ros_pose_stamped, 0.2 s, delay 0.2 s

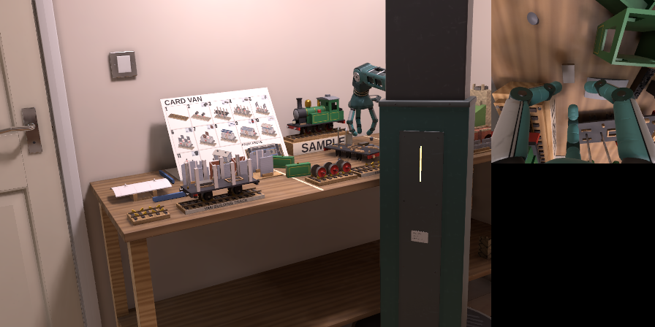R 349 358 63, -1 -1 -100, -85 -53 1, 43, tips 0 -30 152, 26 15 153, -26 15 152. Base. Camera -1527 -325 436, 81 54 -24, 54 -84 -7
pose: {position: {x: 0.3493, y: 0.3578, z: 0.0628}, orientation: {x: 0.874, y: -0.486, z: -0.004, w: 0.006}}
gripper: {position: 0.0428}
thumb: {thumb_x: 0.0000, thumb_y: -0.0296, thumb_z: 0.1525}
index: {index_x: 0.0258, index_y: 0.0149, index_z: 0.1527}
middle: {middle_x: -0.0257, middle_y: 0.0149, middle_z: 0.1524}
base: {forward: 0.0000, left: 0.0000, turn_left: 0.000}

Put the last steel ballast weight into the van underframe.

pose: {position: {x: 0.3589, y: 0.3625, z: 0.0403}, orientation: {x: 0.881, y: -0.473, z: 0.001, w: 0.002}}
gripper: {position: 0.0431}
thumb: {thumb_x: 0.0000, thumb_y: -0.0298, thumb_z: 0.1528}
index: {index_x: 0.0266, index_y: 0.0148, index_z: 0.1524}
middle: {middle_x: -0.0255, middle_y: 0.0153, middle_z: 0.1521}
